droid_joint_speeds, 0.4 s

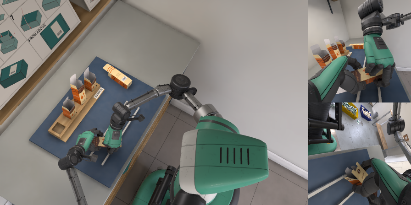R joints 79 40 -68 107 93 -77 -61, 458 -35 924, 31 -3 -95, -46 87 -18, 40, tips 16 20 124, 24 75 126, 6 74 126, -10 43 56, -22 42 51. L joints 68 32 -56 84 109 -67 -22, 504 -10 942, -38 -39 -84, -40 89 -23, 37, tips 15 -22 124, 23 -74 125, 6 -74 125, -11 -43 56, -22 -41 51. Torso joints 221. Base. Camera 274 420 2336, 6 -47 -88, -90 -41 16

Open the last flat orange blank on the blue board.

[0.00, 0.00, 0.00, 0.00, 0.00, 0.00, 0.00, 0.49, 0.000, -0.015, 0.001, 0.000, 0.016, 0.000, 0.000, 0.017, 0.000, 0.001, 0.000, 0.003, 0.000, 0.000, 0.000, 0.00, 0.00, 0.00, 0.00, 0.00, 0.00, 0.00, 0.77, 0.000, 0.000, 0.000, 0.000, 0.000, 0.000, 0.000, 0.000, 0.000, 0.000, 0.000, 0.000, 0.000, 0.000, 0.000, 0.000, 0.000, 0.000, 0.000]
